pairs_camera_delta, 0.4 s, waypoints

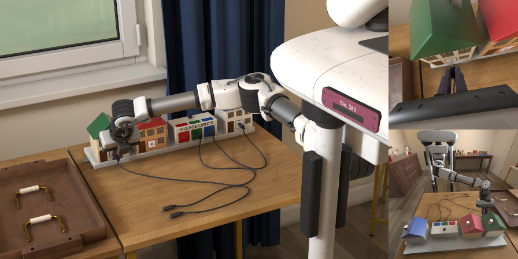R -234 77 1819, -20 54 82, 91 -21 36, 11. Base. Camera 878, -4 -91 -42

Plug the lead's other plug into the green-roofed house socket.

position x=-4 y=-4 z=+9 rotation rx=+0.1 ry=+0.5 rz=-0.5 grip=-11 | base forward=+0 left=+0 turn_left=+0.0
